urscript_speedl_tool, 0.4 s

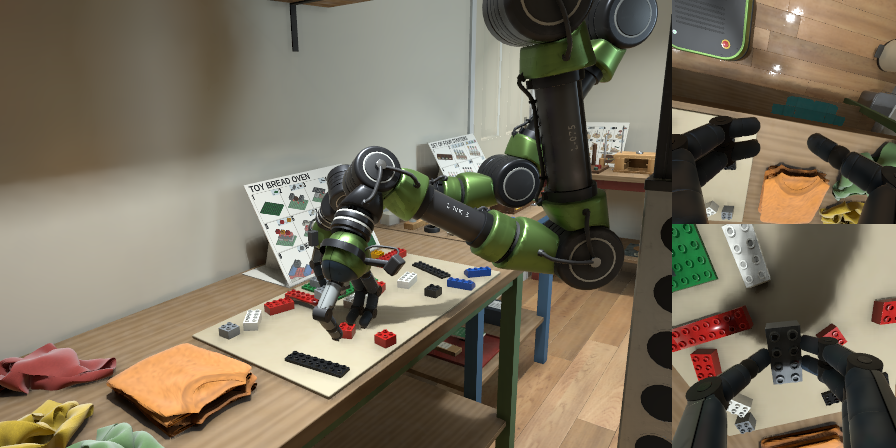R -32 425 1061, 0 100 -2, 62 -2 -78, 26, tips 0 -20 145, 12 23 146, -12 23 146. L 2 355 701, -3 100 -5, -53 -6 -84, 42, tips 0 30 129, 12 -29 131, -12 -29 130. Base. Camera 1317, -1 26 97, 100 4 0

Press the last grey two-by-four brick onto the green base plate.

speedl(in_tool([0.159, -0.185, -0.012, -0.02, -0.05, 1.31]), a=5) # right
rq_move(233) # right
set_thumb([0.000, 0.000, 0.000]) # right
set_index([0.000, 0.000, 0.000]) # right
set_middle([0.000, 0.000, 0.000]) # right
speedl(in_tool([0.000, 0.000, 0.000, 0.00, 0.00, 0.00]), a=5) # left
rq_move(171) # left
set_thumb([0.000, 0.000, 0.000]) # left
set_index([0.000, 0.000, 0.000]) # left
set_middle([0.000, 0.000, 0.000]) # left
set_base([0.000, 0.000, 0.000])
